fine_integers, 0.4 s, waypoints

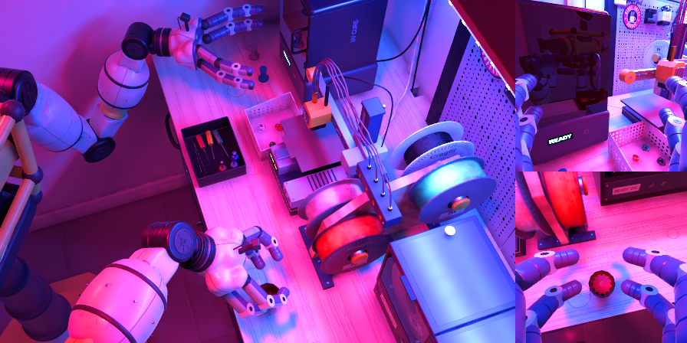R 802 31 179, 58 20 -79, 33 -94 0, 66, tips 29 -45 225, 29 46 229, -29 46 229, -29 -46 229. L 610 686 248, 99 10 4, 10 -100 0, 202, tips 29 117 235, 29 -117 235, -29 -117 235, -29 117 235. Camera 933 -525 1622, -13 50 -86, 98 22 -3
80228,3134,17911,-28308,-4883,-9735,6598,2948,-4535,22515,2948,4623,22880,-2948,4610,22862,-2948,-4613,22895,61011,68599,24757,-21331,-1066,-22101,20170,2948,11682,23455,2948,-11682,23452,-2948,-11682,23452,-2948,11681,23452

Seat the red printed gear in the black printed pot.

76145,1724,19900,-26837,-4711,-12418,18083,2948,-10921,23479,2948,10258,23549,-2948,10233,23529,-2948,-10230,23564,61023,68567,24773,-21331,-1086,-22075,20170,2948,11686,23452,2948,-11691,23447,-2948,-11692,23447,-2948,11688,23449
